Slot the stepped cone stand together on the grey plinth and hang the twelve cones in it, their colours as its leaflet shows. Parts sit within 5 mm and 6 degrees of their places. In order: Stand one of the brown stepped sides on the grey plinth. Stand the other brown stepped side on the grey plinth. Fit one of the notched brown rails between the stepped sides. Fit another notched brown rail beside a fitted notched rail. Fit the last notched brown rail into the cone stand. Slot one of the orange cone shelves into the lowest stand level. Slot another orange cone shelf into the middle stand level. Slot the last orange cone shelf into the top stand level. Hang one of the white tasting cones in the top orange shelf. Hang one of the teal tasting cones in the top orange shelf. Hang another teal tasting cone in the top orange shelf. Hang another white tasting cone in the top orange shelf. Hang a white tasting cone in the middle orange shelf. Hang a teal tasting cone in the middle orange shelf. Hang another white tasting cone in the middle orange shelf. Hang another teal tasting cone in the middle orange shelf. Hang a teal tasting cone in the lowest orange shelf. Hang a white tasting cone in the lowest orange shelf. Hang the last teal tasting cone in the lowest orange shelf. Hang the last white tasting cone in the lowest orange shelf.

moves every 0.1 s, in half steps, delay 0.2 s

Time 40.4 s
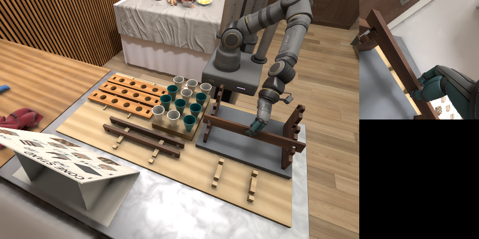C550 R561631347466593485468474409007t512530605i518549606m503549606e608562447

R500532504
R497526503
R498516505502500499500
R500508506506500498500
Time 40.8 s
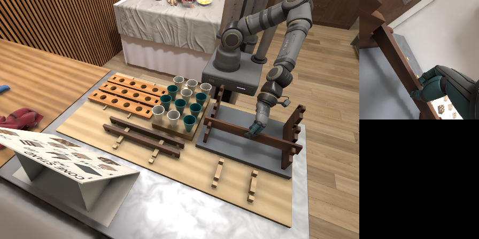C550 R562636348466593485468474409007t512530605i518549606m503549606e609564446

R500504506513500495500
R500502504521500492500
R498502501528500490500
R497504497531500486500
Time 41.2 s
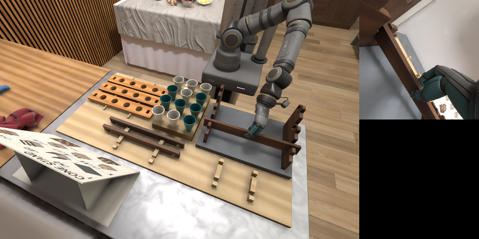C550 R562638349468594491468481407007t512530605i518550606m503549606e607562445

R496508495526500488500
R495512493518498491500
R496516495509498497500
R497516497
